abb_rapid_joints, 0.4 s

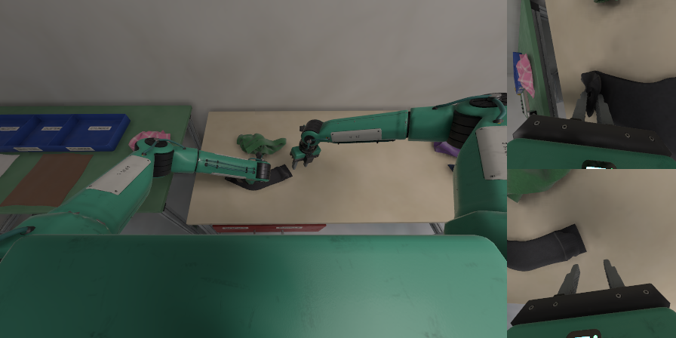R joints 87 38 -120 98 -98 59 -133, 559 -214 899, -1 0 -100, 26 -97 0, 47. L joints 63 9 -110 82 37 -104 56, 556 100 832, 37 63 -68, -34 -59 -73, 18. Torso joints 771. Base. Head 0 57. Camera 126 -1 1548, 54 0 -84, 0 -100 0
T_ROB_R: MoveAbsJ [86.6,38.4,-119.5,98.1,-97.8,59.2,-132.5], vmax, fine, tool0;
T_ROB_R: g_MoveTo 46.6;
T_ROB_L: MoveAbsJ [62.7,9.1,-109.9,82.0,37.0,-103.8,56.4], vmax, fine, tool0;
T_ROB_L: g_MoveTo 17.7;
Set_torso [770.8];
Set_base [0.0,0.0,0.0];
Set_head [0.1,57.3];

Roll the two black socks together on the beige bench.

T_ROB_L: MoveAbsJ [62.7,8.9,-109.8,82.1,37.1,-104.2,56.5], vmax, fine, tool0;
Set_base [0.0,0.1,0.0];
Set_head [0.2,57.3];
